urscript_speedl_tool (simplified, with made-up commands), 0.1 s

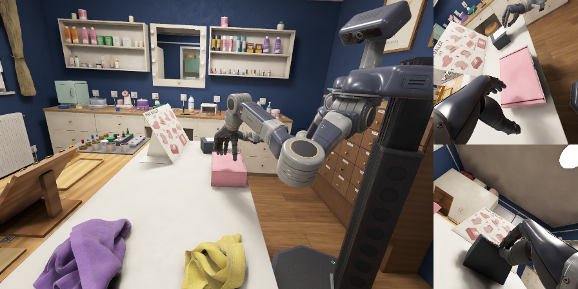R 55 370 1244, -87 45 -21, -44 -89 -12, 0, tips 15 39 124, 21 52 126, 5 52 125, -13 50 122, -27 49 109. L 65 300 777, 5 99 -13, 36 -14 -92, 90, tips 15 6 124, 21 -99 125, 4 -99 125, -12 -100 122, -28 -99 105. Base. Camera 1251, 1 32 95, 100 -5 0

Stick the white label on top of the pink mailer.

right: speedl(in_tool([0.002, 0.048, -0.012, 0.00, 0.00, 0.00]), a=5)
right: rq_move(254)
right: set_thumb([0.000, 0.000, 0.000])
right: set_index([0.000, 0.000, 0.000])
right: set_middle([0.000, 0.000, 0.000])
right: set_ring([0.000, 0.000, 0.000])
right: set_little([0.000, 0.000, 0.000])
left: speedl(in_tool([0.000, 0.000, 0.000, 0.00, 0.00, 0.00]), a=5)
left: rq_move(15)
left: set_thumb([0.000, 0.000, 0.000])
left: set_index([0.000, 0.000, 0.000])
left: set_middle([0.000, 0.000, 0.000])
left: set_ring([0.000, 0.000, 0.000])
left: set_little([0.000, 0.000, 0.000])
set_base([0.000, 0.000, 0.00])
